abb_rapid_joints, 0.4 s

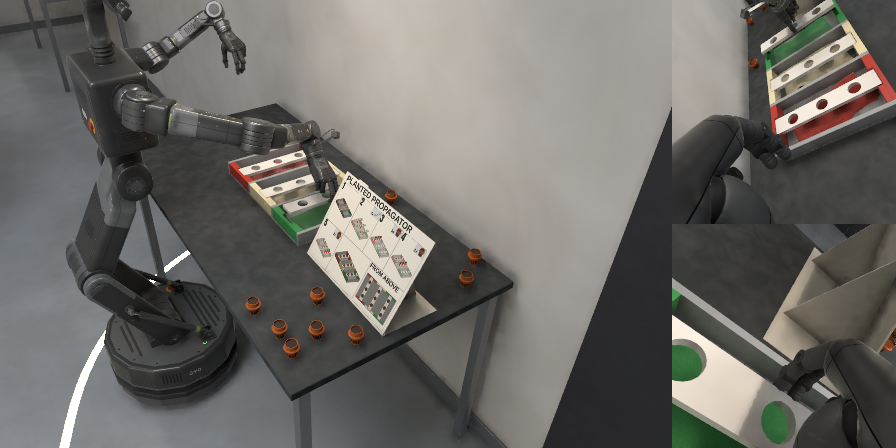R joints 76 38 -100 68 56 -91 129, 534 -382 95, -1 0 -100, -2 -100 0, 49, tips 16 14 124, 25 78 126, 6 78 125, -10 43 56, -22 42 51. L joints 66 41 -31 70 89 -103 -55, 523 296 333, -1 0 -100, -20 98 0, 72, tips 15 -3 124, 24 -90 126, 6 -90 125, -10 -40 66, -21 -39 60. Torso joints 392. Base. Camera -344 -1762 1157, 45 67 -59, 84 -55 1
T_ROB_R: MoveAbsJ [75.9,38.0,-100.0,68.2,56.3,-90.9,128.7], vmax, fine, tool0;
T_ROB_R: g_MoveTo 48.5;
T_ROB_R: Set_thumb [15.6,14.3,124.2];
T_ROB_R: Set_index [24.7,77.9,125.8];
T_ROB_R: Set_middle [6.3,77.9,125.3];
T_ROB_R: Set_ring [-10.0,43.3,55.6];
T_ROB_R: Set_little [-21.9,41.9,50.6];
T_ROB_L: MoveAbsJ [66.2,41.1,-31.2,70.4,89.4,-102.6,-55.1], vmax, fine, tool0;
T_ROB_L: g_MoveTo 71.8;
T_ROB_L: Set_thumb [15.1,-3.2,124.1];
T_ROB_L: Set_index [24.0,-90.2,125.7];
T_ROB_L: Set_middle [6.1,-89.8,124.9];
T_ROB_L: Set_ring [-9.8,-39.9,65.9];
T_ROB_L: Set_little [-21.1,-39.4,59.9];
Set_torso [391.9];
Set_base [0.0,0.0,0.0];

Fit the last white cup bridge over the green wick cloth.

T_ROB_R: MoveAbsJ [73.9,36.8,-100.0,65.9,55.5,-89.1,129.0], vmax, fine, tool0;
T_ROB_R: g_MoveTo 33.8;
T_ROB_R: Set_thumb [17.4,37.4,120.1];
T_ROB_R: Set_index [23.8,66.9,124.4];
T_ROB_R: Set_middle [5.3,67.2,122.9];
T_ROB_R: Set_ring [-10.1,43.5,55.4];
T_ROB_R: Set_little [-21.2,41.0,51.3];
T_ROB_L: g_MoveTo 71.7;
T_ROB_L: Set_thumb [15.1,-2.9,124.1];
T_ROB_L: Set_index [23.9,-90.8,125.6];
T_ROB_L: Set_middle [6.1,-90.4,124.9];
T_ROB_L: Set_ring [-9.8,-39.9,65.8];
T_ROB_L: Set_little [-20.8,-39.5,60.0];
Set_base [0.1,0.2,0.0];
